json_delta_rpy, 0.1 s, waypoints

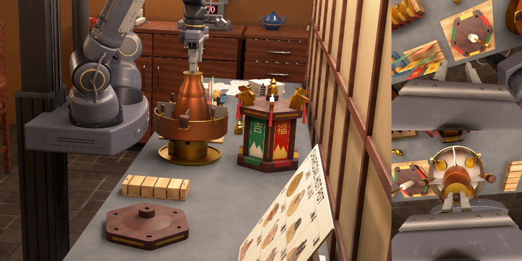R 325 42 300, -1 0 -100, -1 -100 0, 17. L 285 410 261, 0 0 -100, -41 -91 0, 44. Base. Camera 560 -1842 651, -11 95 -28, 99 13 4

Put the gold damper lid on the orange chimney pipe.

{"right": {"position": {"x": -0.3, "y": -0.2, "z": -0.3}, "rotation": {"roll": -0.3, "pitch": -0.6, "yaw": 0.0}, "grip": 0.38}, "left": {"position": {"x": 0.4, "y": -0.1, "z": -0.1}, "rotation": {"roll": -0.3, "pitch": 0.1, "yaw": -0.6}}, "base": {"forward": 0.0, "left": 0.8, "turn_left": 0.0}}
